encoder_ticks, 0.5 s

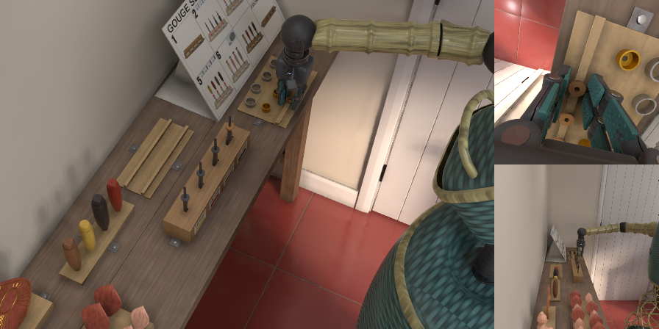R joints 73 56 98 97 80 85 -72, 766 -349 29, 0 0 -100, 93 38 0, 26. Torso joints 629. Base. Camera -61 630 1497, 41 -41 -81, -68 -74 3
2878,2684,3166,3148,2957,3015,1233,26,629,0,0,2048

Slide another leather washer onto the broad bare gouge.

2879,2684,3166,3147,2959,3016,1233,15,629,0,0,2048
